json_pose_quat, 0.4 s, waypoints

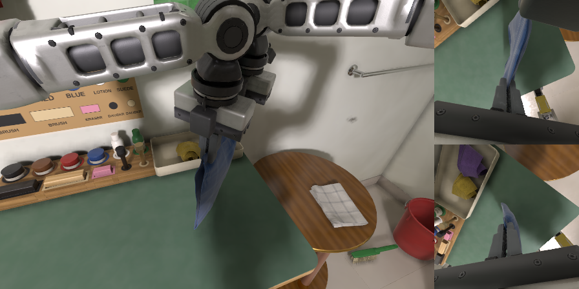R 519 -122 1022, 8 12 -99, -56 -82 -14, 4. L 418 -51 1022, 13 9 -99, -56 -81 -14, 4. Base. Head -10 37. Camera 126 -15 1265, 79 -14 -60, -17 -99 0
{"right": {"position": [0.519, -0.122, 1.022], "rotation": [0.068, -0.952, 0.296, -0.022], "gripper": 0.004}, "left": {"position": [0.418, -0.051, 1.022], "rotation": [0.060, -0.951, 0.299, -0.047], "gripper": 0.004}, "base": [0.000, 0.000, 0.000], "head": [-0.173, 0.645]}

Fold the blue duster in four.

{"right": {"position": [0.498, -0.161, 1.026], "rotation": [0.076, -0.917, 0.390, -0.035], "gripper": 0.000}, "left": {"position": [0.410, -0.069, 1.026], "rotation": [0.060, -0.917, 0.389, -0.062], "gripper": 0.000}, "head": [-0.173, 0.643]}
